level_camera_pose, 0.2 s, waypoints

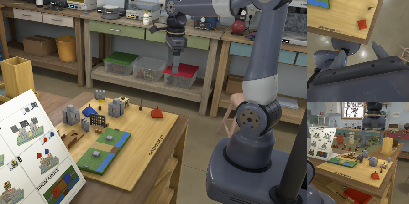R 100 370 1060, 1 100 0, -16 0 99, 82. Base. Camera 622, 3 45 89, 100 -7 0
R525593515501600500484500599082 B500500500

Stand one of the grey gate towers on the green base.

R515598516500600499468501595075
